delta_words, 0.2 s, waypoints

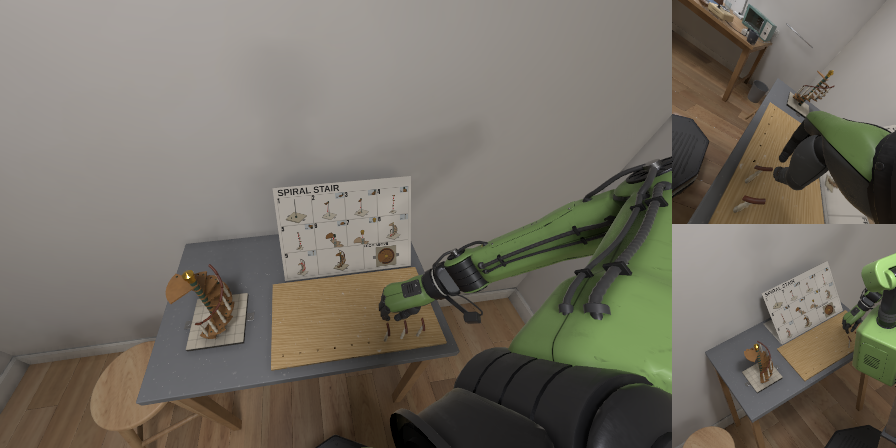R 138 631 296, -8 100 5, -100 -8 -3, 1, tips 15 35 124, 16 59 125, 7 43 73, -10 40 65. Base. Head -29 46. Camera 759, 0 72 70, 100 0 0

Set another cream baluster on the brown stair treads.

R left 10 up 3 near 10 tipaway 1 tipright 1 open 3t500497501i500502501m499500501r500500500 B500500500
